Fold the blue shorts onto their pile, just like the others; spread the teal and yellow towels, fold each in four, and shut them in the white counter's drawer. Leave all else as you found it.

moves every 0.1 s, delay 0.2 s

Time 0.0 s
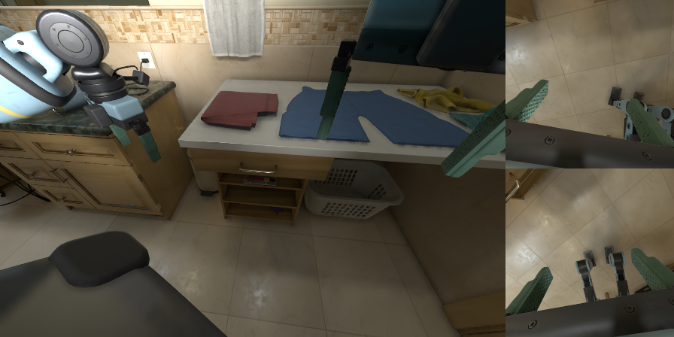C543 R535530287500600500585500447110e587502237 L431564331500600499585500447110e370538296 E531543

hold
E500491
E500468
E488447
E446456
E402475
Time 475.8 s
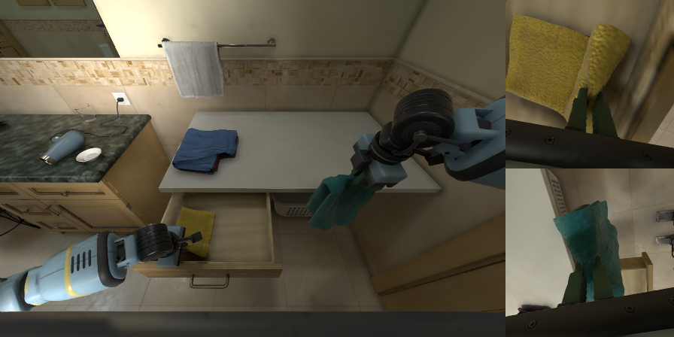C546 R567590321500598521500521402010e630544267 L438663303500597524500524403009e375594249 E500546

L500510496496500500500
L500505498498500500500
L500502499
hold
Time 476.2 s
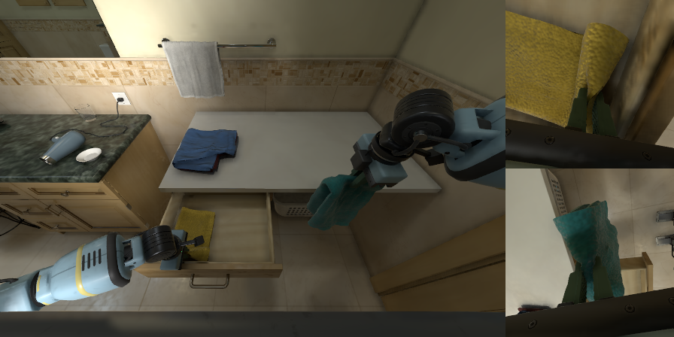C546 R567590321500598521500521402010e630544267 L438669300500598518500518402009e376595249 E500546

hold
L500499501500500500510
L500498502499500500508
hold
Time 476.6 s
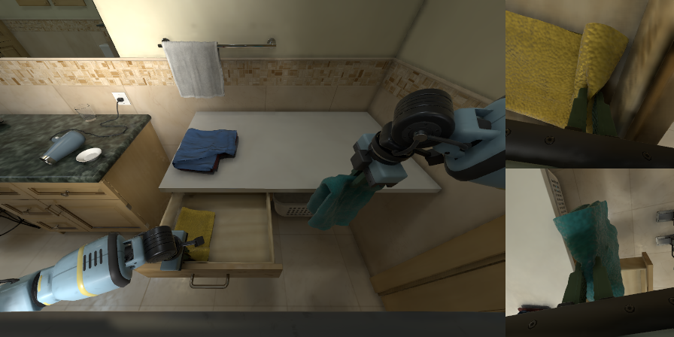C546 R567590321500598521500521402010e630544267 L438669300500598518500518402018e376595250 E500546

L500499501500500500497
L499500500500500500500
hold
hold
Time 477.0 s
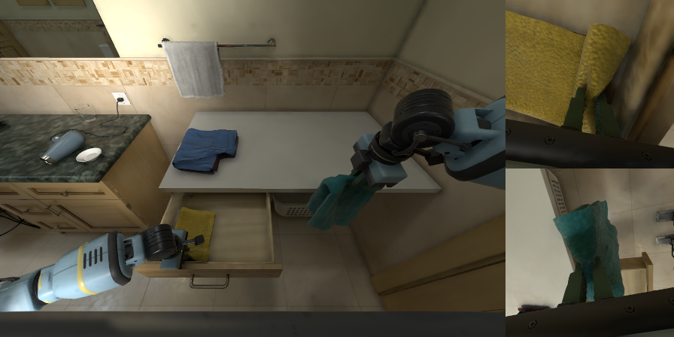C546 R567590321500598521500521402010e630544267 L438668301500598517500517402015e376595250 E500546

hold
L500499500500500500511
L500495501
L501490501500500500516
L501484500e495492504
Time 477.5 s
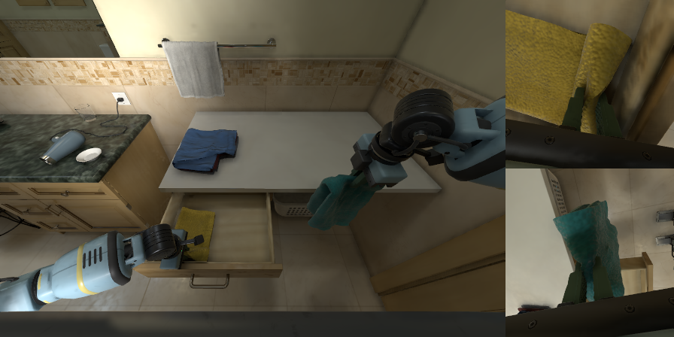C546 R567590321500598521500521402010e630544267 L438667301500599517500517401026e376595250 E500546

L500479499
L500477499
L500477498
L500477499501500500500
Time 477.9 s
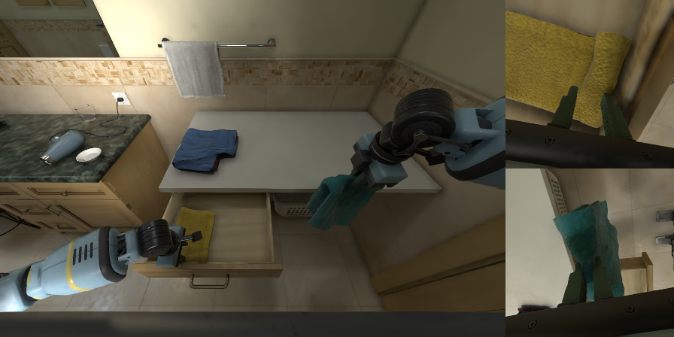C546 R567590321500598521500521402010e630544267 L438659301500599517500517401033e374591251 E500546

L500477500502500500500
L500477501
L500478502502500500500
L500482502
